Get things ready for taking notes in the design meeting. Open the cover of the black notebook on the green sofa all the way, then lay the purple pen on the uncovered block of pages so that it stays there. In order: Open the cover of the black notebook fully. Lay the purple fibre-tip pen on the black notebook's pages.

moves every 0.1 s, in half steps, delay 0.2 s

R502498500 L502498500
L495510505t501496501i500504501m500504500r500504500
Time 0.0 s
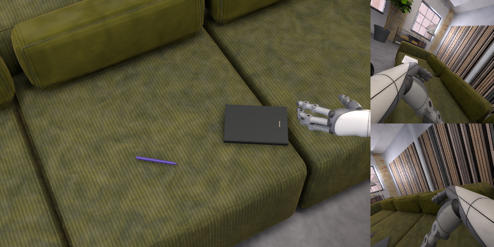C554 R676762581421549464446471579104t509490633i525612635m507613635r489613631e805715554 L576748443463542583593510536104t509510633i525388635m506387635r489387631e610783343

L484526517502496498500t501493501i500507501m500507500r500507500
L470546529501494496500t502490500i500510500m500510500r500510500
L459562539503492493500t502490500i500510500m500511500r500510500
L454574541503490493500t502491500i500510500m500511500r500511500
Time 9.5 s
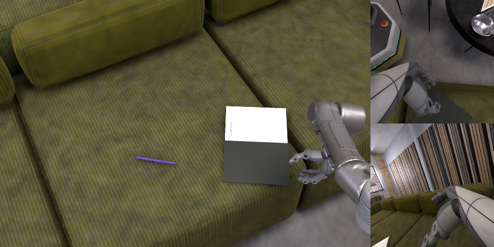C554 R676762581421549464446471579104t509490633i525612635m507613635r489613631e805715554 L570818435424564513447427544043t514479634i525420635m506419635r489419631e595739365

Lt500501501i500498501m500502500
Lt498508502i498489502m499512494r500507497
Lt497519501i495482501m499529473r499525484
Lt496526499i495475499m500530460r500535462
Lt497523497i494479497m501517460r501528450
Li498487497m500506476r502512460
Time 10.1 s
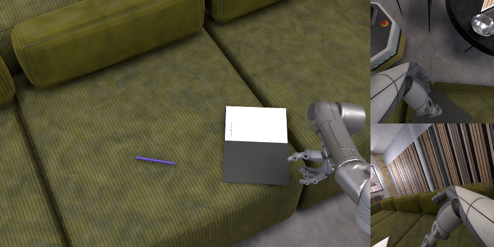C554 R676762581421549464446471579104t509490633i525612635m507613635r489613631e805715554 L570818435424564513447427544056t511497636i521400637m505448609r488445613e595739365

Li497496499m501502490
Lm500501494r500499492
Lt500499501i498500500m501499495
L486500502496504501500t501493501i500504501m500499496
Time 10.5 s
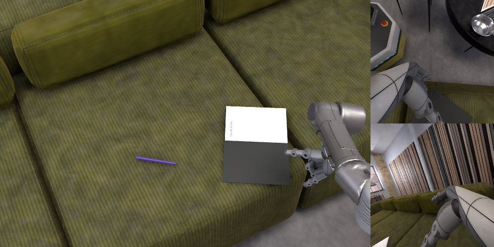C554 R676762581421549464446471579104t509490633i525612635m507613635r489613631e805715554 L570818435424564513447427544072t509510633i517389635m506454584r490457573e595739365

L465504507490510500500t502490501i500508501
L439510513484516498500t502490500i500510500
L420514518478520499500i500510500
L408514520474524500500i500510498
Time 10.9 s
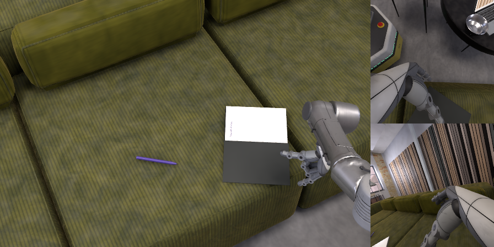C554 R676762581421549464446471579104t509490633i525612635m507613635r489613631e805715554 L563820437425565514450431552060t510501635i516397636m506453580r489456571e592737370

L402514521474526500500t500498499i500510495
L400514521472526500500t501495500i500510492
L400512523472526500500t502491496i500510490
L402510523472526500500t502490493i500510493
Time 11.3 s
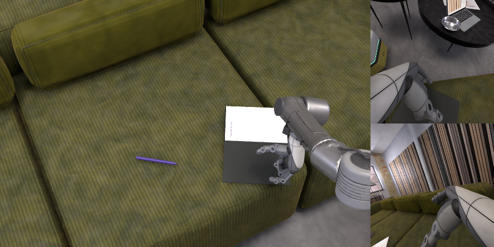C554 R676762581421549464446471579104t509490633i525612635m507613635r489613631e805715554 L543824441429569514460444572048t511496634i516411630m506453580r489456571e584735384

L404508523472526500500t503490490i501510497
L404504523472528502500t502490492i501510500e475502577
L406502522472528502500t502490495i501505500
L406500522472526502500t502491498i501504500
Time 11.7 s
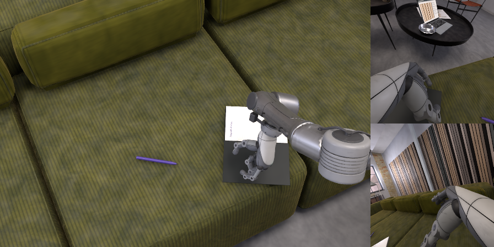C554 R676762581421550464446471579104t509490633i525612635m507613635r489613631e805715554 L523826446432572513475461588028t514482624i517424624m506453580r489456571e578736399

L404504521472526500500
L400506523472526500500t501495500i500502500
L396508524474526500500
L394512524474526502500t500499500
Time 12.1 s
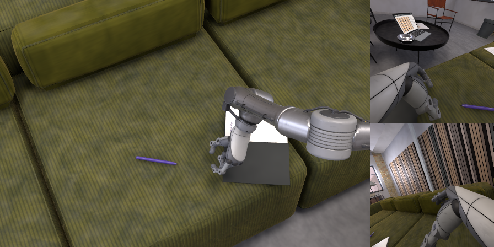C554 R676762581421549464446471579104t509490633i525612635m507613635r489613631e805714554 L502828451435575510492480598017t516474622i518428624m506453580r489456571e574739415

L396516524476524502500t500497499i500505498m500500499
L400520523480520503500t500498500i500501500m501500500
L408522522484516502500t500497499i500503499m501500500
L426520517486514502500t500499501i500498501m500500501
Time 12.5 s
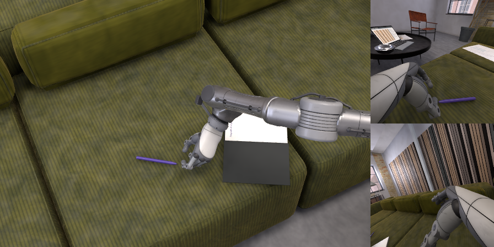C554 R676762581421549464446471579104t509490633i525612635m507613635r489613631e805714554 L480832456438578508509497600013t516471622i518431623m507453579r489456571e572750432

L445514512490512503500
L467506507494508503500
hold
hold
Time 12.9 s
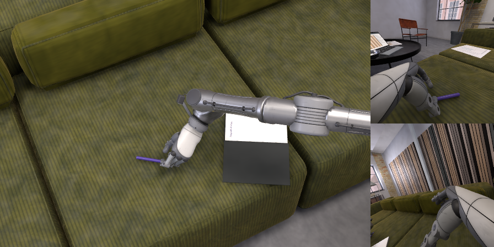C554 R676762581421549464446471579104t509490633i525612635m507613635r489613631e805714554 L468836459438578507516504599012t516470623i518429624m507453580r489456571e572764443

hold
L502496498
hold
L500500500
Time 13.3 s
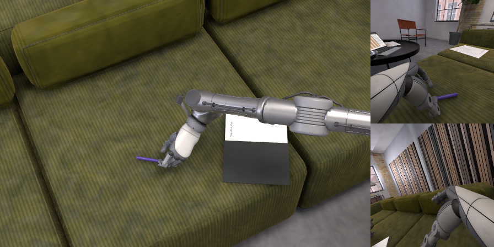C554 R676762581421549464446471579104t509490633i525612635m507613635r489613631e805714554 L468836459438578507517505598013t516470623i518429624m507453580r489456571e572764444

L496514501
L494526499
L494530499
L496524499
L498518500500500502500
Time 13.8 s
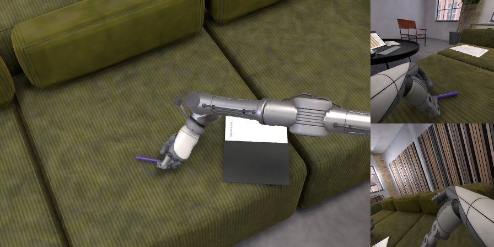C554 R676762581421549464446472579104t509490633i525612635m507613635r489613631e805714554 L466840459438578507517505598013t516470623i518429624m507453580r489456571e573771447

L502512500
L504508499
L504506497t500501500
Lt500499500i500501500
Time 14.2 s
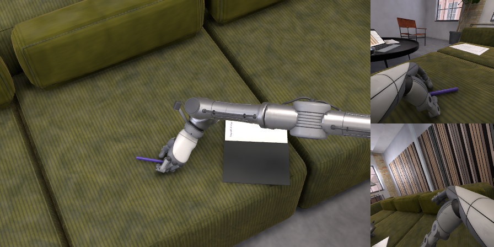C554 R676762581421549464446471579104t509490633i525612635m507613635r489613631e805714554 L465844459437578507516504599012t516469622i518429624m507453580r489456571e574776448

Lt501496500i500504500
Li500505500
Li501506500
L502504498t501496501i501506500
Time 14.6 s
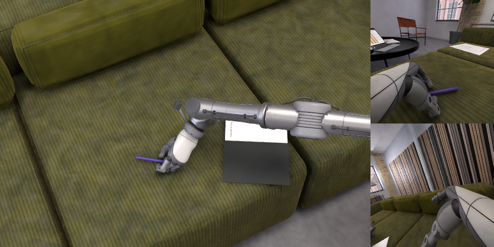C554 R676762581421549464446471579104t509490633i525612635m507613635r489613631e805715554 L466844460437577507516504599010t517468622i518431624m507453580r489456571e574776449

Li501506500
Lt500496501i500506500
Lt500496500i500506499r500500501
Lt501495500i501506499
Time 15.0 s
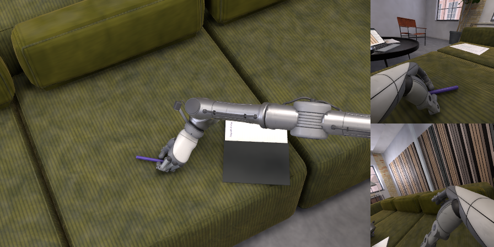C554 R676762581421549464446471579104t509490633i525612635m507613635r489613631e805715554 L465844460437578507516504599003t517464622i519438624m507453580r489456571e575776449

Lt500499500i500501499
Lt500497499i500503498m500500499r500500499
Lt501495498i501505497m500500496r500500497
L504504497t500495499r500500497
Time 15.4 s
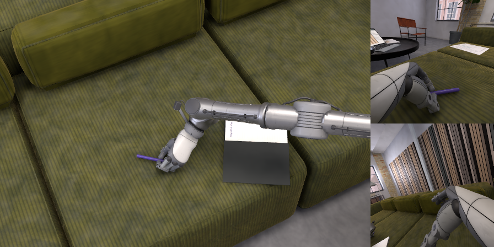C554 R676762581421549464446471579104t509490633i525612635m507613635r489613631e805715554 L465844460437578507516504599000t517463622i519441624m507453580r489456571e575776449

L504498497t500496499m500500496r500500497
L504490497t500496499m500500497r500500497
L502482498t500496499m500500497r500500497
L502474498i500503498m500500497r500499497
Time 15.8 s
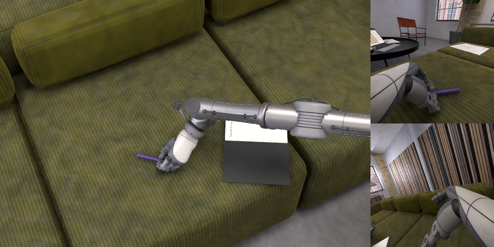C554 R676762581421549464446471579104t509490633i525612635m507613635r489613631e805715554 L466844459437578507516504599000t518462622i520442623m507453576r489456567e574775448

L504468499t500498499i500502499
L504464499
L504472497r500500501
L504486499m500500501
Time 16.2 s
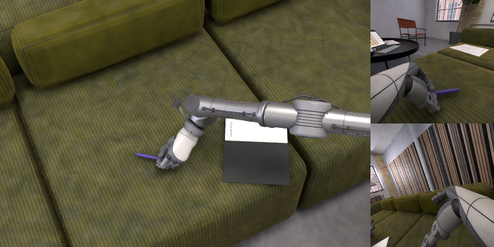C554 R676762581421549464446471579104t509490633i525612635m507613635r489613631e805714554 L466839459437578507516505599000t518462622i519441623m507453572r489455564e573769446

hold
hold
hold
hold
